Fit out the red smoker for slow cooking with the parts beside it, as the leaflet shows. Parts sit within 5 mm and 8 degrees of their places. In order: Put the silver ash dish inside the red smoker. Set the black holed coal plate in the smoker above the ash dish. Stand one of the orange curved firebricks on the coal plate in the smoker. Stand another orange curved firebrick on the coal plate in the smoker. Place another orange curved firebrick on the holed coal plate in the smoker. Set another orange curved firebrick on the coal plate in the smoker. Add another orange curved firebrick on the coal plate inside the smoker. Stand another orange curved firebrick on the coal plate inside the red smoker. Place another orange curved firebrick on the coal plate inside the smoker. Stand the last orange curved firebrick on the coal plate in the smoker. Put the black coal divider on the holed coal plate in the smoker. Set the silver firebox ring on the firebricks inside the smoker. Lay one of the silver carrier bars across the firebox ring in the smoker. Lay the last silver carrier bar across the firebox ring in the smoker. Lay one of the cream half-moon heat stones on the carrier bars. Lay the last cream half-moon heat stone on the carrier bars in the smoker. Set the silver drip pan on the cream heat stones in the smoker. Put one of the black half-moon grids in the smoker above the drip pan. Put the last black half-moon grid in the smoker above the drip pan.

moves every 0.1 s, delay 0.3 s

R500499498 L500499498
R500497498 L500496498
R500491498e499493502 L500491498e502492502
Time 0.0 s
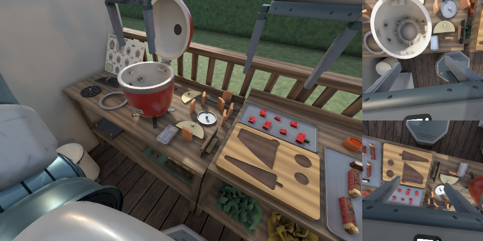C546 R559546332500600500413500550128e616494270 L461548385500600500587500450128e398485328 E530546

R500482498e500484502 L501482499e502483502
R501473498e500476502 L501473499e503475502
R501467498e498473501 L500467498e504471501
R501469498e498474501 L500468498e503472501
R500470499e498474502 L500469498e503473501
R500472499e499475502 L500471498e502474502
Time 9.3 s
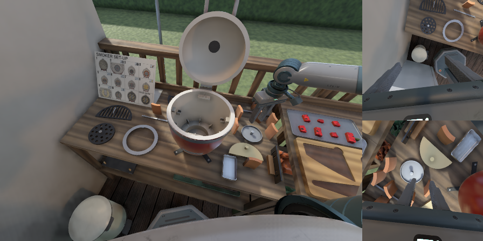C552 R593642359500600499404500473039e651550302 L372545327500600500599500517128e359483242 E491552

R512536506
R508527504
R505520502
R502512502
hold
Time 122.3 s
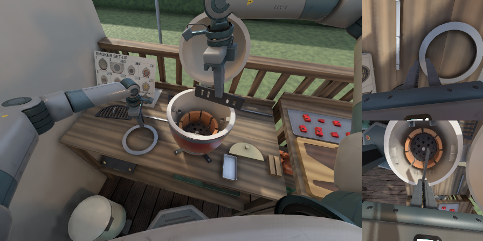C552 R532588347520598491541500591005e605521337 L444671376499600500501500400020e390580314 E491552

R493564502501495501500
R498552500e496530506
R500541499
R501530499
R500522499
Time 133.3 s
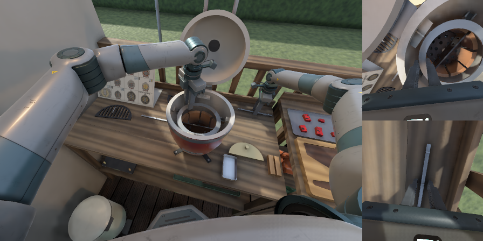C552 R619677405500600500529500596030e624573327 L509627369495600502550504413019e435554332 E491552

L499512499498500496500
L499514499498500495500
L498515498499500495500
L499513498e496509499
L499511498
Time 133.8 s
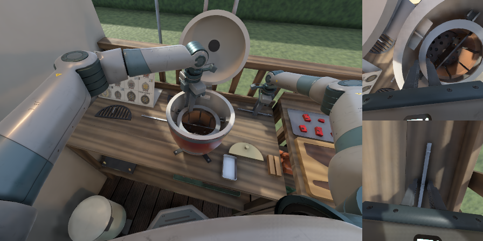C552 R620679405500600500529500596030e623574327 L509631369496600501550503413019e435557332 E491552

L500509498
L499506498
hold
hold
L499498499
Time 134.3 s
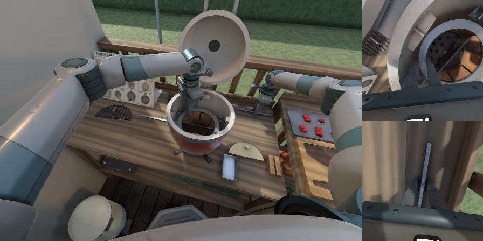C552 R620679405500600500529500596030e623574327 L509637369500600500550500413019e433561331 E491552

hold
hold
hold
R499498499500500500470 L499499498500500500510
L499499498500500500505
hold
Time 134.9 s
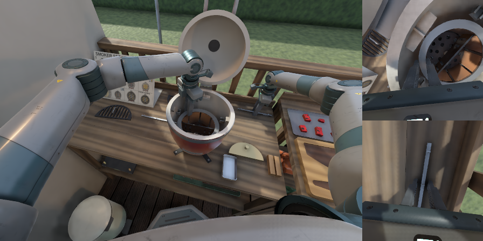C552 R620679405500600500529500596030e623574327 L509637369500600500550500413019e433561331 E491552

hold
R499497498
R499488498 L499489499
R499475497 L499477499
R496457490501500500500 L499458498
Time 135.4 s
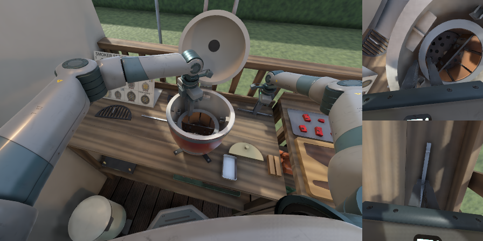C552 R620679405500600500529500596009e623574327 L509637369500600500550500413024e433561331 E491552

R492441480 L498444497
R486432468 L495431496501505500500
R481427460 L491425493500511500500
R475427455 L484431489500516500500e486458497
R470428454 L476444487500519500500
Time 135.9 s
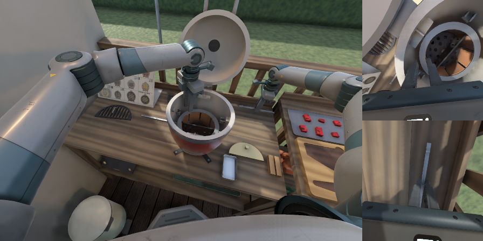C552 R618668402501600501529499596009e630567323 L509626369500600500550500413024e432555331 E491552

R465431454e520474477 L462464490500521500500
R460432456e513475482 L449482497499523500500
R455434457 L440503510499526500500
R451436459 L438520521499529500500
R447439460499499500500 L443538529500529500500
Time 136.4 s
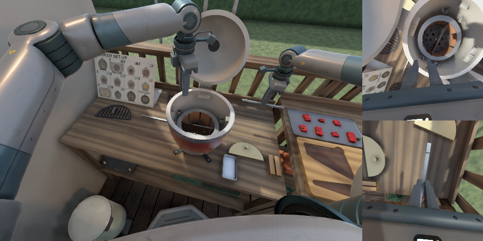C552 R608638385500600502529498596009e644553309 L502600366500600501530501404024e423539331 E491552

R444443460 L450549533500528500500
R438448461 L459560533500523501500
R433455461498499501500e479478525 L466566533501517501500e496536498
R427465463498498501500e471478533 L472571530501510500500e502538499
R422475464e463478539 L475574527e506540499
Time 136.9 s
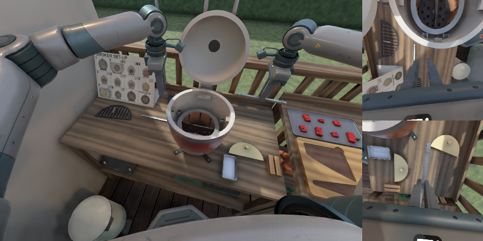C552 R588612368501600502528498596009e647544306 L478609375500600500490500401024e407547327 E491552

R418487466e455483545 L480576522e511543499
R416496469500499500500e446486549 L484576517e515543499
R415507472e439491551 L490570512
R415514473e431496551 L494562507
R422523476499499501500e434503545 L497550504
